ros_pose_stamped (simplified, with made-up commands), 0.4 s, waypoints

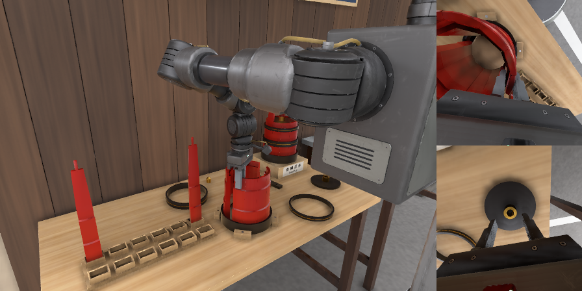R 498 -468 76, -1 0 -100, -1 -100 0, 54. L 456 99 187, 0 0 -100, -49 87 0, 16. Base. Camera -191 620 631, 78 -52 -35, -56 -83 0
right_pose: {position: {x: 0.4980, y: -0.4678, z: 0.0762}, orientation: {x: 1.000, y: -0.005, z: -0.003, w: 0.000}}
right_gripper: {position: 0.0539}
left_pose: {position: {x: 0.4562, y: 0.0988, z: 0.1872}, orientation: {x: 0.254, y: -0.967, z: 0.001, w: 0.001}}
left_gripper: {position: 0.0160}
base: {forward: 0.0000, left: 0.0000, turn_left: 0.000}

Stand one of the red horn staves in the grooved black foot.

right_pose: {position: {x: 0.4981, y: -0.4678, z: 0.0761}, orientation: {x: 1.000, y: -0.005, z: -0.003, w: 0.000}}
left_pose: {position: {x: 0.4564, y: 0.0986, z: 0.1860}, orientation: {x: 0.254, y: -0.967, z: 0.001, w: 0.001}}
left_gripper: {position: 0.0350}
